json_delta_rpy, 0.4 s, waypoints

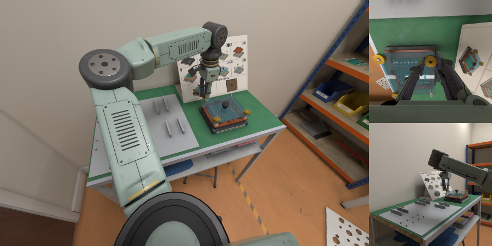R 732 -213 112, 0 0 -100, 100 9 0, 25. Base. Camera 233 -15 504, 66 -13 -74, -19 -98 0

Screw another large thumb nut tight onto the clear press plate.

{"arm": {"position": {"x": -0.6, "y": -0.2, "z": -17.5}, "grip": 0.00}}
